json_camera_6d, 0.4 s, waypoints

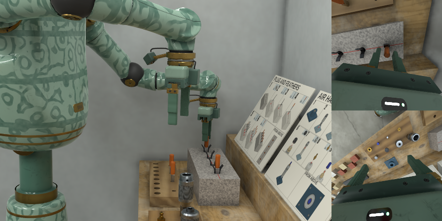R 32 11 1113, -3 98 17, 26 -16 95, 110. L 155 100 1751, -2 98 18, 34 -16 93, 33. Base. Camera 548, 3 -98 -17
{"right": {"position": [0.032, 0.011, 1.113], "rotation": [-0.965, -0.073, 0.253, 0.262, -0.161, 0.952], "gripper": 0.110}, "left": {"position": [0.155, 0.100, 1.751], "rotation": [-0.941, -0.083, 0.327, 0.337, -0.159, 0.928], "gripper": 0.033}, "base": [0.000, 0.000, 0.000]}

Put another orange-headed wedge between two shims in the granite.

{"right": {"position": [0.032, 0.011, 1.113], "rotation": [-0.965, -0.072, 0.253, 0.262, -0.161, 0.951], "gripper": 0.110}, "left": {"position": [0.116, 0.075, 1.716], "rotation": [-0.939, -0.083, 0.333, 0.343, -0.159, 0.926], "gripper": 0.033}, "base": [0.000, 0.000, 0.000]}
